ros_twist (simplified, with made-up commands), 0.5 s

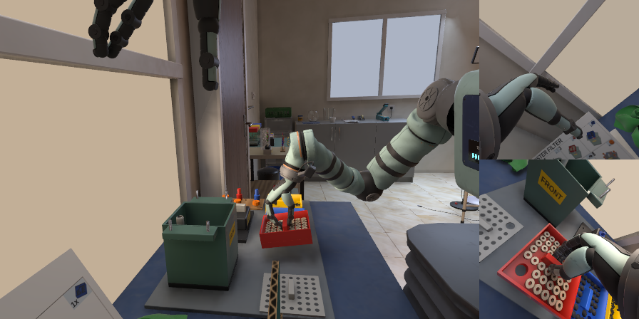R 426 -198 89, -27 10 -96, 96 -1 -27, 8, tips 13 29 104, 20 50 105, 6 50 105. L 538 240 444, 34 0 -94, -94 0 -34, 81, tips 13 10 103, 18 -89 104, 3 -90 105. Base. Camera 426 501 413, 15 -96 -22, -99 -15 -4

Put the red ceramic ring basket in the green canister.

right_twist: {linear: {x: 0.071, y: 0.044, z: 0.242}, angular: {x: -0.03, y: -0.05, z: -0.60}}
right_gripper: {position: 0.000}
right_thumb: {thumb_x: 0.000, thumb_y: 0.000, thumb_z: 0.000}
right_index: {index_x: 0.000, index_y: 0.000, index_z: 0.000}
right_middle: {middle_x: 0.000, middle_y: 0.000, middle_z: 0.000}
left_twist: {linear: {x: 0.001, y: -0.001, z: 0.000}, angular: {x: 0.00, y: 0.00, z: 0.00}}
left_gripper: {position: 0.081}
left_thumb: {thumb_x: 0.000, thumb_y: 0.000, thumb_z: 0.000}
left_index: {index_x: 0.000, index_y: 0.000, index_z: 0.000}
left_middle: {middle_x: 0.000, middle_y: 0.000, middle_z: 0.000}
cmd_vel: {linear: {x: 0.000, y: 0.000}, angular: {z: 0.000}}
